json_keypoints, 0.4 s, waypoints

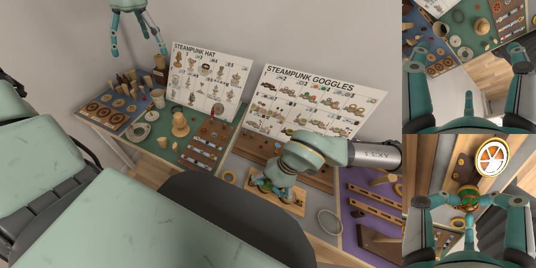R 348 -104 860, 0 0 -100, -100 7 0, 36, tips 0 -26 132, 23 13 132, -22 14 132. L 451 419 1183, 0 0 -100, 0 -100 0, 142, tips 0 82 147, 71 -41 147, -71 -41 147. Base. Head 26 53. Camera 92 34 1384, 53 27 -80, 45 -90 0
{"right": {"points": [349.0, -104.6, 980.0, 376.4, -106.3, 859.8, 320.5, -102.5, 860.1], "thumb": [0.0, -25.7, 132.4], "index": [22.7, 12.8, 132.4], "middle": [-22.4, 13.8, 132.5]}, "left": {"points": [451.0, 419.3, 1303.2, 450.7, 338.0, 1183.4, 450.7, 500.1, 1183.1], "thumb": [0.0, 82.0, 146.6], "index": [71.1, -41.0, 146.5], "middle": [-71.1, -41.1, 146.5]}, "base": [0.0, 0.0, 0.000], "head": [0.462, 0.930]}

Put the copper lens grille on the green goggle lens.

{"right": {"points": [349.6, -106.3, 964.0, 369.4, -112.0, 843.9, 329.2, -100.4, 844.0], "thumb": [0.0, -20.7, 129.9], "index": [16.4, 9.3, 129.2], "middle": [-16.1, 9.7, 129.2]}, "left": {"points": [450.3, 418.8, 1303.8, 450.3, 337.7, 1183.8, 450.2, 499.8, 1183.7]}, "base": [0.1, 0.1, 0.001]}
